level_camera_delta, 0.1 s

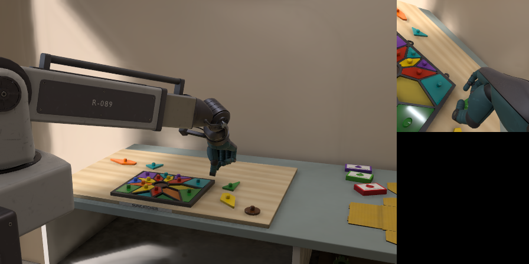R 51 430 1217, -1 100 0, 27 0 96, 9, tips 17 28 104, 18 67 105, 7 36 87, -8 31 78, -18 32 70. Base. Camera 489, 0 24 97, 100 0 0

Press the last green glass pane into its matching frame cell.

R529505499500525499501t500500500i500500500m500500500r500500499l500500500 B500500500
